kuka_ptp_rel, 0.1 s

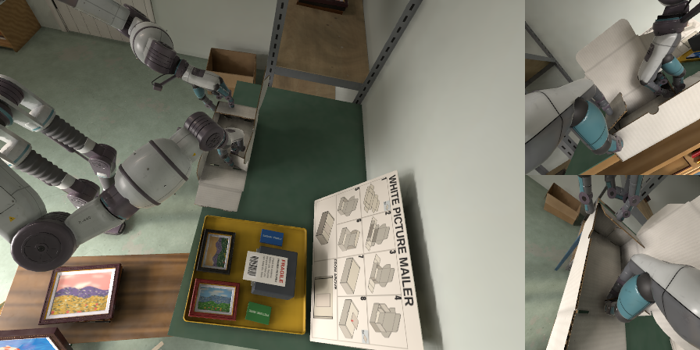R joints 69 30 -53 99 50 -69 -19, 745 -24 872, 21 -16 -96, 41 91 -6, 0, tips 21 39 153, 26 57 151, 8 57 78. L joints 41 42 -37 130 -5 -69 54, 663 153 938, 49 0 -87, -87 4 -49, 35, tips 21 -20 153, 21 -95 154, 9 -54 93. Torso joints 480. Base. Camera 819 -557 1692, 4 51 -86, 98 14 12

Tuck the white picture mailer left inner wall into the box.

L: GRIP(16.7)
L: SET_middle({middle_x 0.0, middle_y 1.0, middle_z -1.0})
